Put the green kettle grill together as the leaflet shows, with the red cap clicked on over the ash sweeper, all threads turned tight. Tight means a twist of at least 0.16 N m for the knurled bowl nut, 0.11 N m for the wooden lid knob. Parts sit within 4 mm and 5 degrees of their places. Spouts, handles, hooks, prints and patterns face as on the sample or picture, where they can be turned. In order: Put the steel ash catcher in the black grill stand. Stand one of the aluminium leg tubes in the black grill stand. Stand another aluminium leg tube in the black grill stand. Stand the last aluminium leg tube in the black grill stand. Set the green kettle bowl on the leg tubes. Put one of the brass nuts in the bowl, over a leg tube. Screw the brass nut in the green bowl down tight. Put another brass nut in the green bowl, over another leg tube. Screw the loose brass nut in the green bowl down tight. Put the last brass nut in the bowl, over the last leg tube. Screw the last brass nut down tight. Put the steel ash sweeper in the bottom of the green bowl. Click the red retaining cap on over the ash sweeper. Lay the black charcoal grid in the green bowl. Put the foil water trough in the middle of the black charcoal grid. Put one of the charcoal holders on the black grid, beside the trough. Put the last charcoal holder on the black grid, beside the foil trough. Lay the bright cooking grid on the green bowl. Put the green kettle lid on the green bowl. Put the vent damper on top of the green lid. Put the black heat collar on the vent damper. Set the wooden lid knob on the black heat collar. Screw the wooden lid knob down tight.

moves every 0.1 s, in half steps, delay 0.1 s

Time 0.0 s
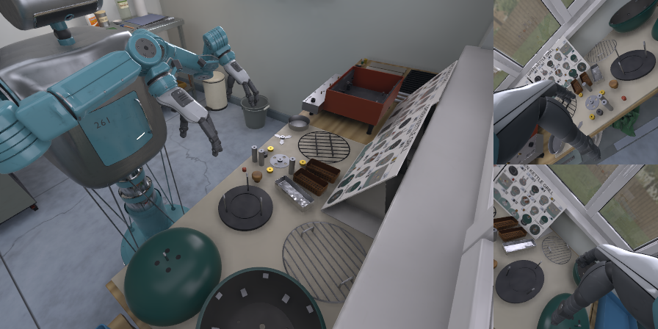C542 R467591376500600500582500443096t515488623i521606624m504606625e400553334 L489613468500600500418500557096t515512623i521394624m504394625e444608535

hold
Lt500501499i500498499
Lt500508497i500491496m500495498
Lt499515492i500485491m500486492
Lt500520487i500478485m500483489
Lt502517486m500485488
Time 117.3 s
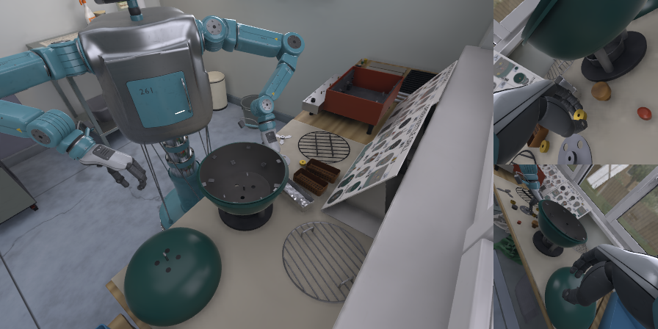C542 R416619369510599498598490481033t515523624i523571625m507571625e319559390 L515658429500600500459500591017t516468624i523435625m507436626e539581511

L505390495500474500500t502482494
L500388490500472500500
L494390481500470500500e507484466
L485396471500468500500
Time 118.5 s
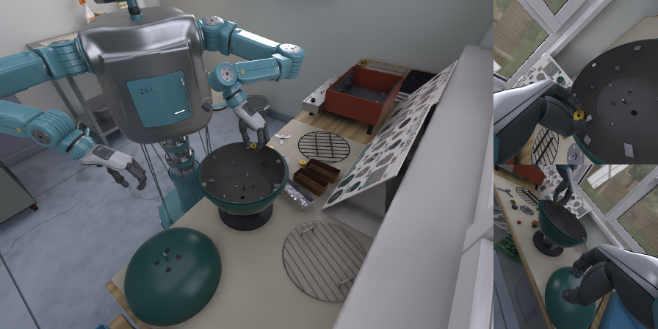C542 R416619369510600498598490481033t515523624i523571625m507571625e319559390 L497624406500600500412500547017t516468624i524435625m506437625e530580464

L480558484500488500500e481508470
L488542491500492500500
L493524495t501484495i499507498m500508497
Lt500487496i499506498m500507497
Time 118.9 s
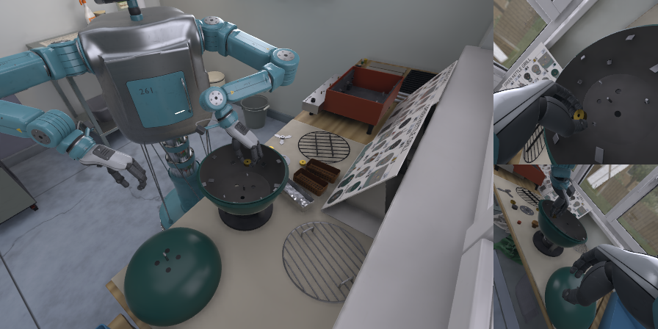C542 R416619369510599498598490481033t515523624i523571625m507571625e319559390 L494635402500600500408500540017t516468624i524435625m506437625e526582459

L500502500
hold
Li499506499
hold
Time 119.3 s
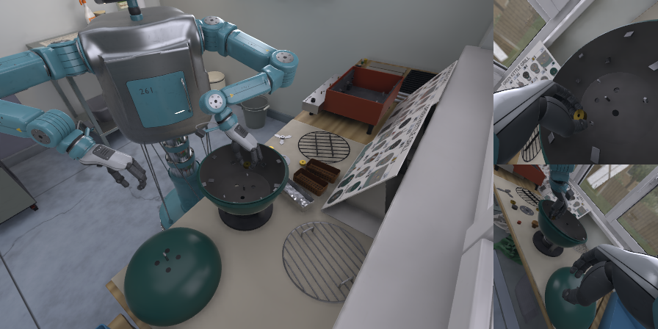C542 R416619369510599498598490481033t515523624i523571625m507571625e319559390 L493635402500600500408500540017t516468624i524435625m506437625e526582459

hold
L498504500
L498510502
L498518502t500486496i499507498
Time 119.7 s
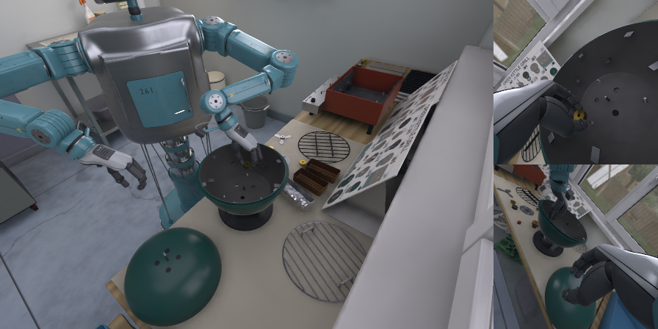C542 R416619369510599498598490481033t515523624i523571625m507571625e319559390 L493636402500600500408500540017t516468624i524435625m506437625e526582459

L498524502
L496526501t501485495m499508497
L498528500i499507498
L500524500
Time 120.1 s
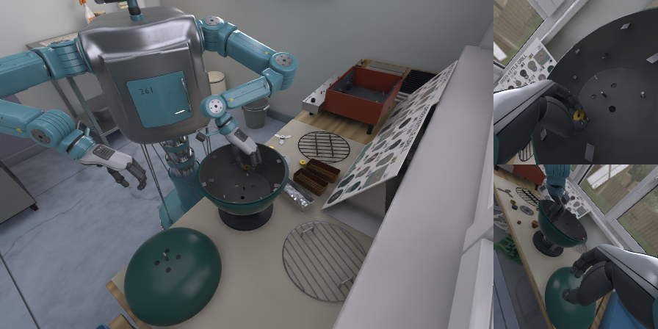C542 R416619369510599498598490481033t515523624i523571625m507571625e319559390 L493641403500600500408500540017t516468624i524435625m506437625e525586459

L500518502
L500512500t501488496i499506498m500507497
L500506500
Lt500486496i499508498m500508497
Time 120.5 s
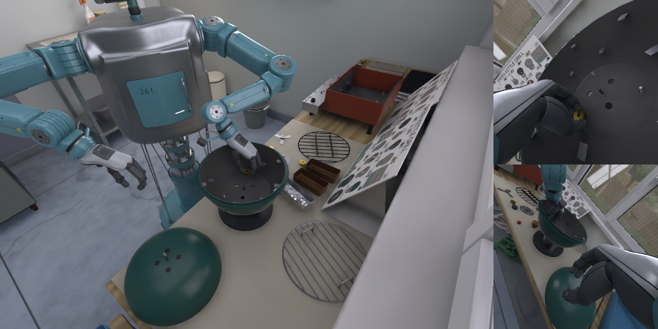C542 R416619369510599498598490481033t515523624i523571625m507571625e319559390 L493644403500600500408500540017t516468624i524435625m506437625e525587460

Lt500487496i499506498m500506497
hold
Li499507498m500507497
Lm500507498
L498502502500522500500
L499502504500566500500e537472545
L499502506500598500500t500486496m500508497
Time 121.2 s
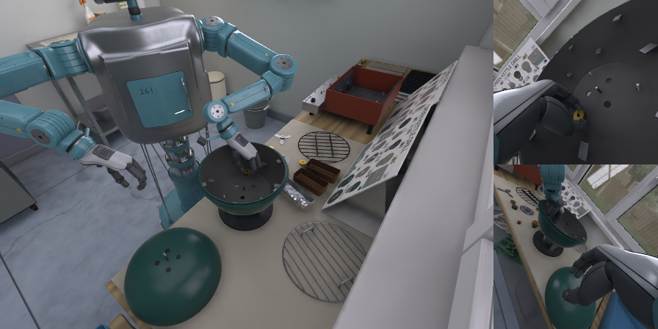C542 R416619368510599498598490481033t515523624i523571625m507571625e319559390 L493645403501600500418500558017t516468624i524434625m506437625e528585463

L499502506500610502500t500484495i498509498m500509497
L501502506500614502500t500483494i498510497m500510496e544460586
L503502503500614500500i498511497
L503502503500604500500
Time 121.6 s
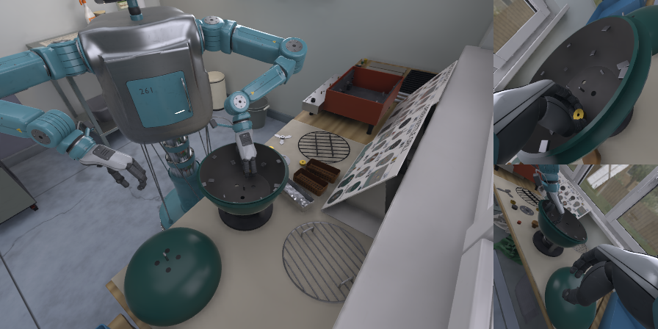C542 R416619369510599498598490481033t515523624i523571625m507571625e319559390 L493645403501600500484500599016t516467624i524434625m506436625e537576480

L501502504500588502500e512458524
L501502504502576502500
L503502503502568502500
L502502502500564500500
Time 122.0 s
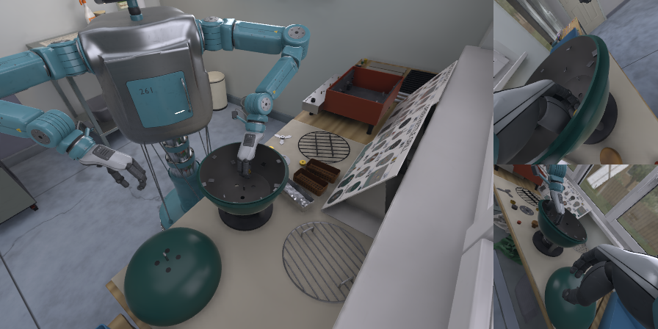C542 R416619368510599498598490481033t515523624i523571625m507571625e319559390 L494644403500600500541500591016t516466624i524434625m506436625e539568482

L504502501500562500500
L504502501500560500500
L504502499502570500500e492542481
L504502499502584500500e485556469
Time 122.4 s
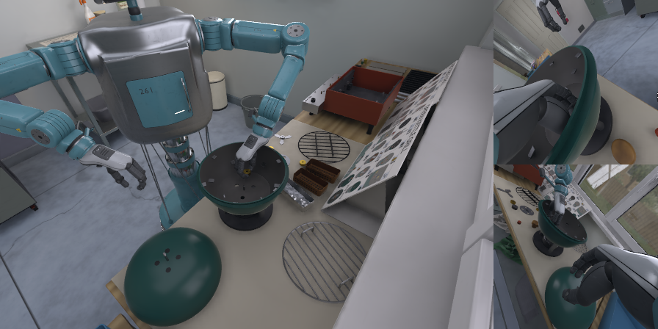C542 R416619369510599498598490481033t515523624i523571625m507571625e319559390 L494644403500600499572500569016t516466624i524434625m506436625e538568479

L503502497502596500500
L502502498500606500500
L502502498500612500500
L499502496502612500500
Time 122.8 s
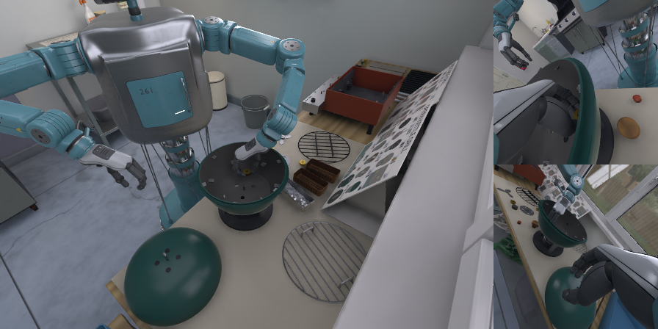C542 R416619369510599498598490481033t515523624i523571625m507571625e319559390 L494645402500600499600500506016t516467624i524434625m506436625e533577469

L497502497502598500500t500490497i499507498m500506497e442500415
L496500499500562500500t500498500i500501500m500501500
L498500500502526500500t500501500i500499500m500499500
L498500500506502499500i500498500m500498500
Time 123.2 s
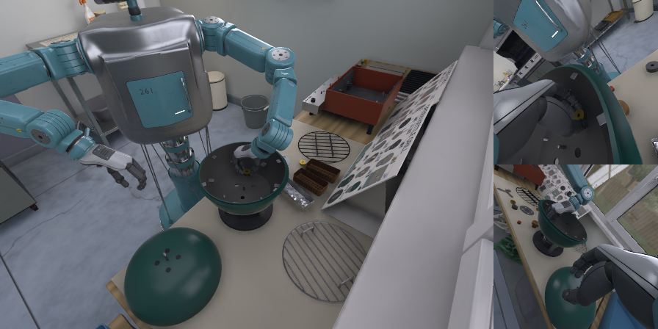C542 R416619369510599498598490481033t515523624i523571625m507571625e319559389 L494645402499600500587501451018t516469624i524434625m506437625e523578453

L500500500507474496500t500501499i500497500m500497500
L504496499509434494500t500501499i500497500m500497500
L506492501507404494500t500503499i500497500m500496500e550488569
L505488503503390493500t500503500i500499500e559480587
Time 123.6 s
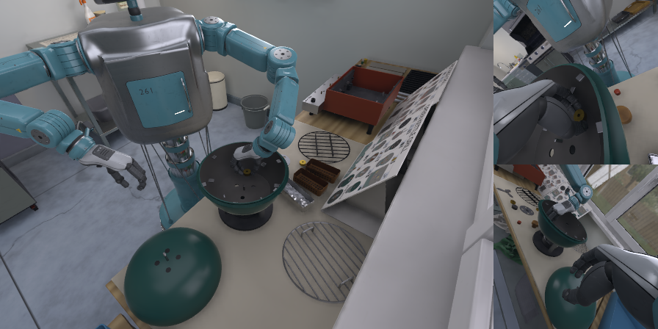C542 R416619369510599498598490481033t515523624i523571625m507571625e319559390 L494644402502600506599499488024t516471624i524430625m506432625e528578459

L501488504499390494500t500502500i500501500m500498500e554476592
L498494502497396495500e541476581
L498498500497402495500e530462561
L498498500499412494500t500501500
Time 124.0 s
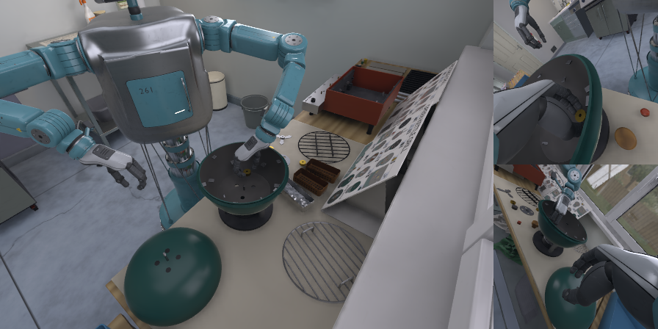C542 R416619369510599498598490481033t515523624i523571625m507571625e319559390 L495643403502600507580494559027t516473624i524431625m506431625e536571475

L497498503499422496500t500502501
L497498503500426498500e508496527
L497500503500426498500e503530524
L496500501499422496500e500550518
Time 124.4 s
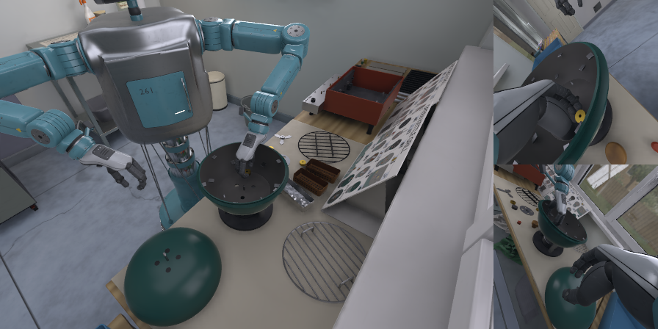C542 R416619369510599498598490481033t515523624i523571625m507571625e319559390 L494642403501600507538493592028t515474624i524431625m506431625e538571481

L498502500499416494500t500501500
L498506500498404492500t500502500
L498508500498394492500t500497500i500502500m501503500
L498510498498388492500t500495500i500504500m501505500
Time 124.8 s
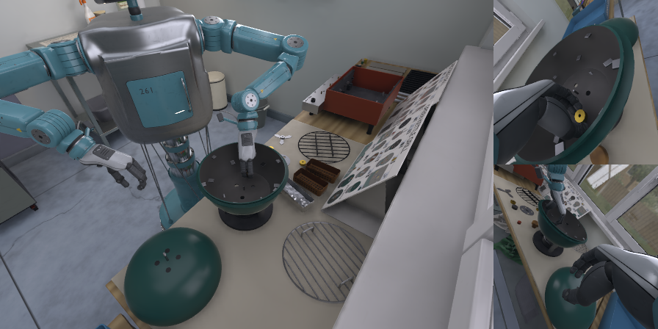C542 R416619369510599498598490481033t515523624i523571625m507571625e319559389 L493643403500600508482492598029t515475624i524431625m506431625e537577479

L498510498498396492500i500499500
L500506500498428492500t499500500i500499500m500501500
L500504500501466496500t500496499i499501500m500502499
L500502502502494498500t501489497i499506499m500505498
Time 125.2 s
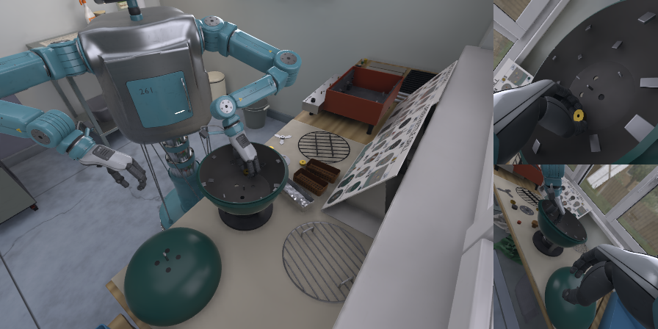C542 R416619369510599498598490481033t515523624i523571625m507571625e319559389 L493644403500600506428496569023t515470624i524432625m506433626e529586466

L500502502502518500500t502483494i499509498m499509496
L501502504501558504500t501491497i500505499m500506498
L501500504502592508500t500490497i499506499m500507498
L503500505502608508500t499490497m500507498e540460575
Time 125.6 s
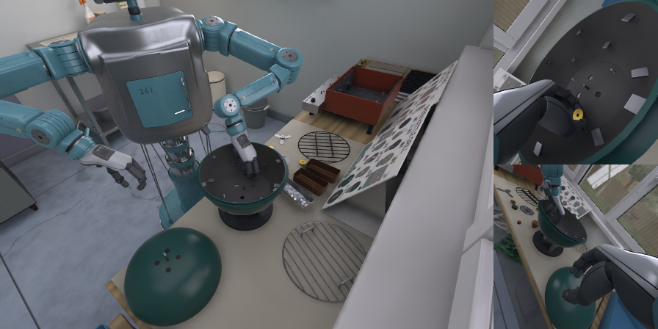C542 R416619368510599498598490481033t515523624i523571625m507571625e319559390 L493645403501600507449495586018t517467623i524434625m506434625e531585470

L503502503502610508500t499488496i499508498m500509497
L503502503502598508500t499486496i499509498e518458535
L503502503502586508500t499485495i499509497m500510496
L504502501501580506500
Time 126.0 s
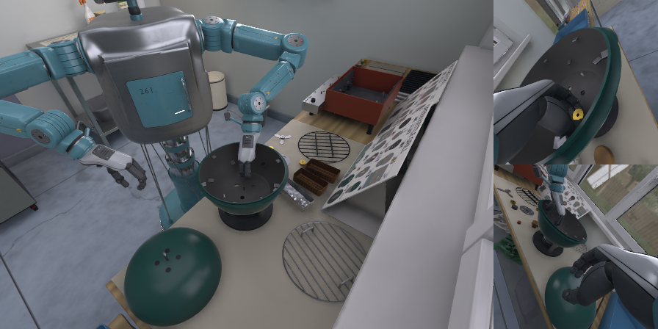C542 R416619368510599498598490481033t515523624i523571625m507571625e319559390 L494645403501600507526493596017t517466623i524434625m507434625e538575481

L504502501501578506500t499486495
L504502499501576506500
L504502499501578506500
L503500497501588506500e480538459
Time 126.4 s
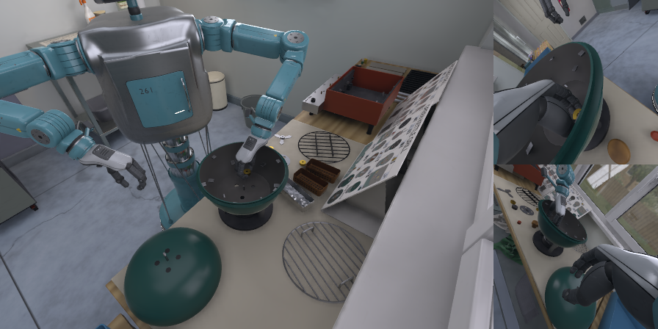C542 R416619369510599498598490481033t515523624i523571625m507571625e319559390 L494645403502600507568494573017t517466623i524434625m507434625e538574479

L503500497501598506500
L503500497502606508500
L501500496502612508500
L499500496502614508500
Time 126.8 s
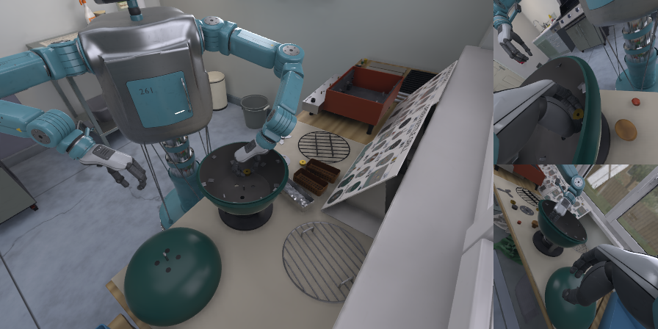C542 R416619369510599498598490481033t515523624i523571625m507571625e319559390 L494645402502600506600498500017t517466623i524434625m507434625e529582463

L497500497504602507500e434500410
L496498499503564503500
hold
L498498500
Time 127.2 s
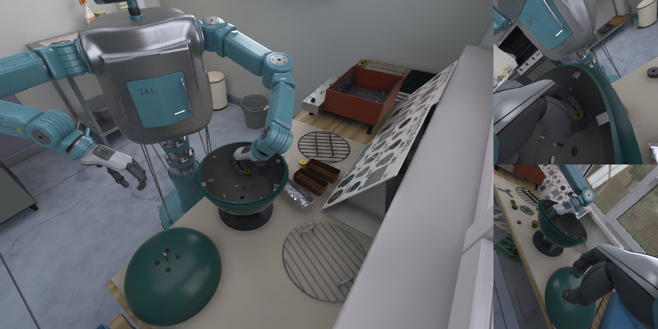C542 R416619368510599498598490481033t515523624i523571625m507571625e319559389 L494645402502600506589501454017t517467623i524435625m507435625e521581452

Lt497488496i499507498m499508497
Lt497491497i499505499m499506498
hold
L498500500500502502500t498493498i500504499m500505499
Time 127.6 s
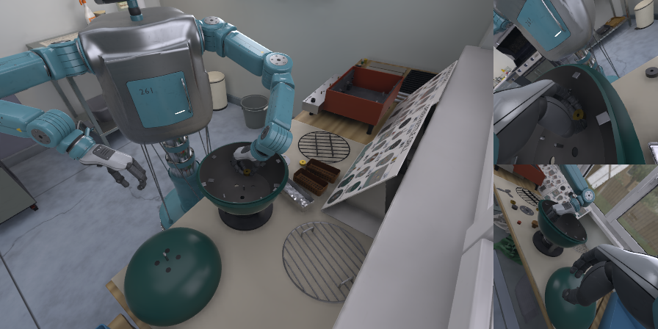C542 R416619369510599498598490481033t515523624i523571625m507571625e319559389 L494645402502600506589501454018t516467623i523435625m506434625e521581452

L496500501500508502500t500498500i500501500m500501500
L497500503500510502500t501500500i500499500m500499500
L497500503500502500500t501500500i500498500
L498500502500482498500t500501500i500497500m500497500
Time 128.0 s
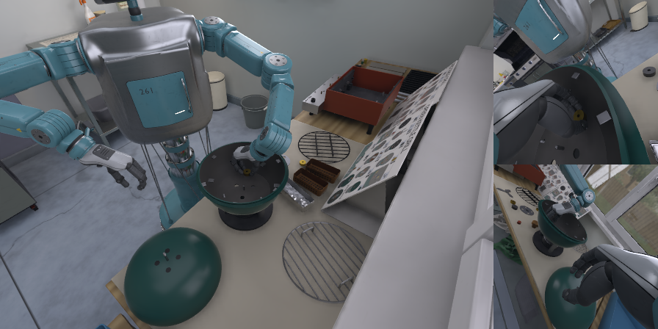C542 R416619369510599498598490481033t515523624i523571625m507571625e319559390 L494645402501600506587502451021t516470624i524434625m506434625e520582451

L502498502499444496500t500501500i500497500m500497500
L504494501499410494500t500501499m500498500
L505490503501392494500i500500499e562486591
L503488503499390494500t500503500i500499500e556478592
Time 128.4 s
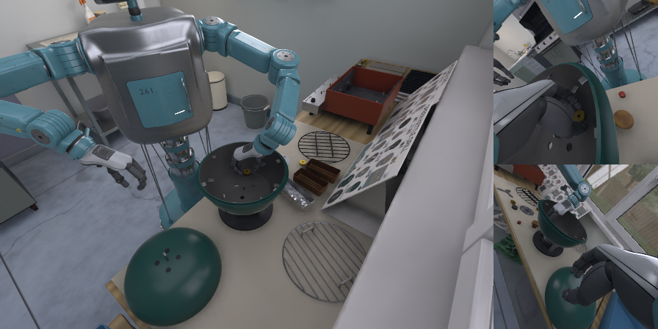C542 R416619369510599498598490481033t515523624i523571625m507571625e319559390 L494643402502600507600497504025t516471623i524432625m506431625e530581464

L500492500499392494500t499504500e544476584
L498496498497398495500t499504501m500499500e532478571
L498500500497406495500
L498500502499416496500
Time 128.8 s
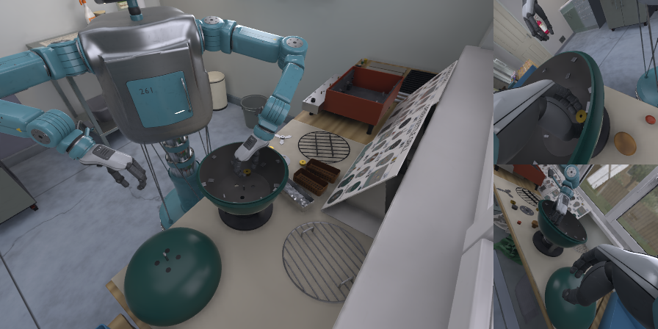C542 R416619369510599498598490481033t515523624i523571625m507571625e319559390 L494643403503600507572493569030t515475624i524431625m506431625e537576479

L496498501500420498500e509498529
L496500501499418496500e501528520
L498502500499412494500e492552512
L500502498499404494500
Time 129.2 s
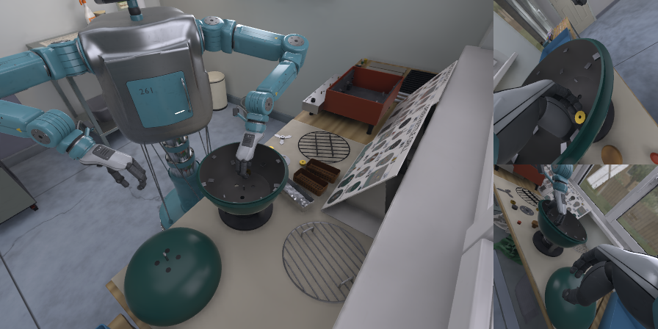C542 R416619369510599498598490481033t515523624i523571625m507571625e319559390 L493643403501600508521492598030t515475624i524431625m506430625e537581483

L500506498498396492500t500499500i500499500
L500508498498390492500t500495500i500504500m501504500
L500512498498388492500
L502508500498412492500t500495500m500505500
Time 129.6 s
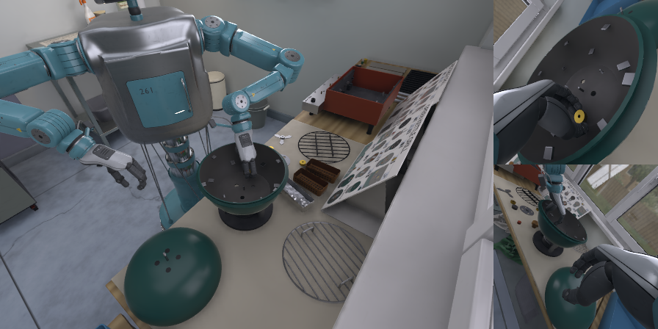C542 R416619369510599498598490481033t515523624i523571625m507571625e319559390 L493644403500600507456494589026t515473624i524432625m506432625e534588477

L502504500499448494500i500504500m500502500
Lt500496499i500501500m500502499
L502502500502504500500t501491497i499503499m500503498
L500502502502538502500t502488496i499504498m500505498
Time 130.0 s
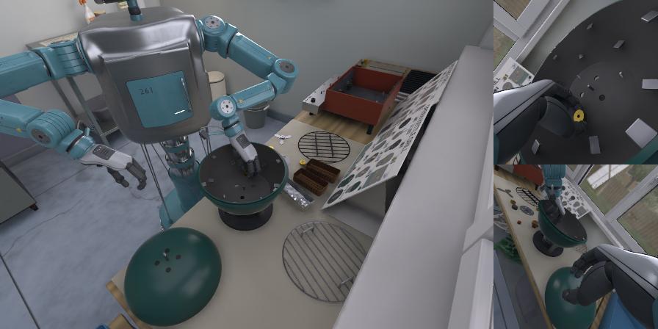C542 R416619369510599498598490481033t515523624i523571625m507571625e319559390 L493645403500600506430496572019t515470624i524435625m507435624e528593469

L501502504501578504500e537466555
L501500504501604506500t501487496i499506498
L501500504502610508500t501486495i499507498m499505498
L500502502502606508500t500485495i499509498m499507498e526456543
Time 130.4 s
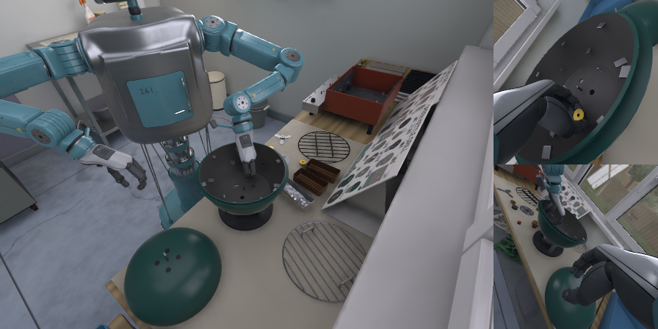C542 R416619369510599498598490481033t515523624i523571625m507571625e319559390 L493645403502600507488493599018t516467623i523434625m506436624e535586481

L500502502502596508500
L502500502502588508500
L502500502502584508500
L502500500501582506500t500486496
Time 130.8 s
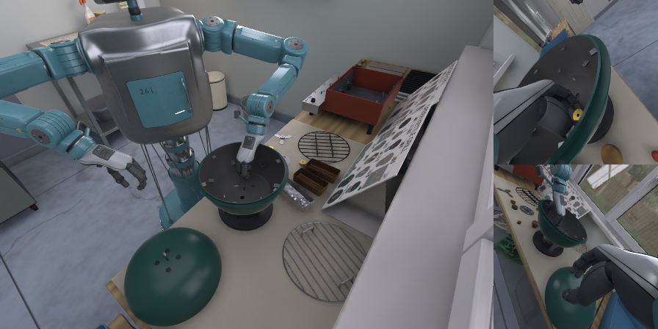C542 R416619368510599498598490481033t515523624i523571625m507571625e319559390 L494645403502600507551493585017t516467623i524434625m506436624e538580483

L502502500501586506500
L502500500501594506500
L502500500502600508500
L500502500504606507500e460508415
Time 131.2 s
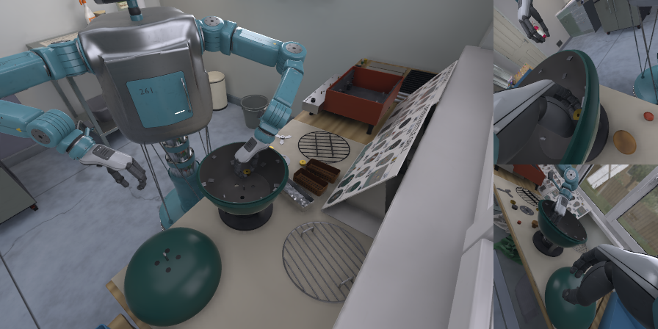C542 R416619369510599498598490481033t515523624i523571625m507571625e319559390 L494645402501600506593497536017t516467623i524434625m506436625e534583473

L500500498501610506500
L498500498501612506500
L496500501501604506500t500491497i499506498m500504498e437496414
L496500501501570504500t500497499i500502499m500501499
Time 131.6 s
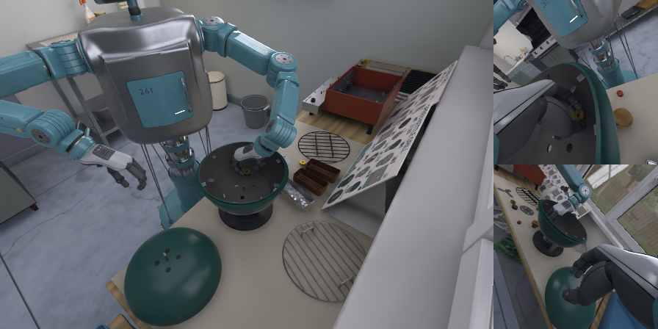C542 R416619369510600498598490481033t515523624i523571625m507571625e319559389 L494645402501600506595501469017t515468624i524435625m506436625e525584458

L497500503500534502500t500499500i500499500m500499500
L498500502500506500500t500500499i500498501m500498501
L500500502499482496500t500500499i500497501m500497501
L502498502501442494500t500501499i500496500m500496500
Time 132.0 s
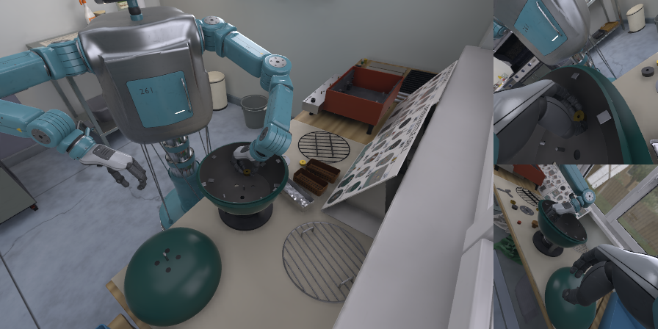C542 R416619369510599498598490481033t515523624i523571625m507571625e319559390 L494645402501600506588502452022t515471624i524433625m506434625e520583452

L504492501499408494500t500501500m500497500e560490575
L504490501498392492500i500499500
L502490502498388492500t500502500
L498494500499390494500t500503500
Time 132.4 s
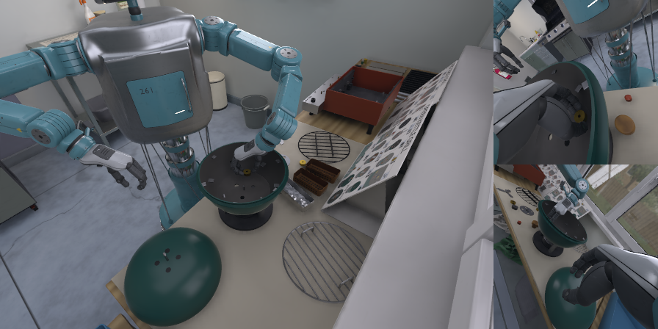C542 R416619369510599498598490481033t515523624i523571625m507571625e319559390 L494643403503600507598496521026t515472624i524431625m506431625e532581468

L498496500497396495500
L498498500497404495500t500502501m500499500e525474556
L498498500497412497500t500502501m501499500
L496500501499416496500e509500529
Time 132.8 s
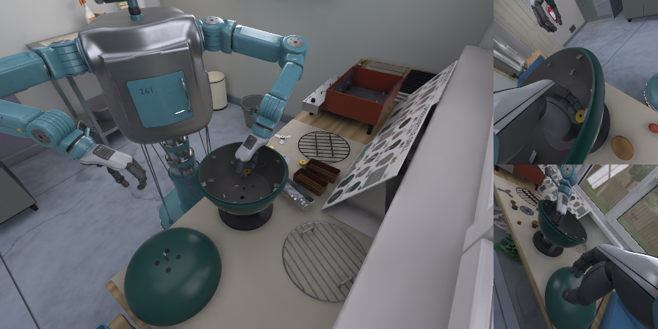C542 R416619369510599498598490481033t515523624i523571625m507571625e319559390 L494643403502600507561493579029t515475624i524431625m506431625e538576480

L496500501499416496500e499534523
L498500500499412494500e491554512
L500502500499402494500i500499500
L498506498496394493500t501499500i500501500m500501500
